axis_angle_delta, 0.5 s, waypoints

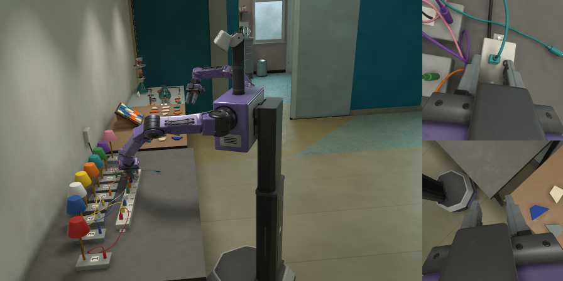R 533 -468 1115, 6 64 -77, 99 -15 -5, 41. L 643 127 866, 28 -59 -76, -90 -43 0, 40. Base. Camera -474 1724 1757, 34 -87 -36, -93 -35 -4

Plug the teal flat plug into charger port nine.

right position: -0.5 0.6 -0.1; rotation: -0.37 0.72 -0.59 5.7
left position: -1.0 2.0 2.7; rotation: 0.70 0.71 0.11 0.2
base: 0.0 0.0 0.0
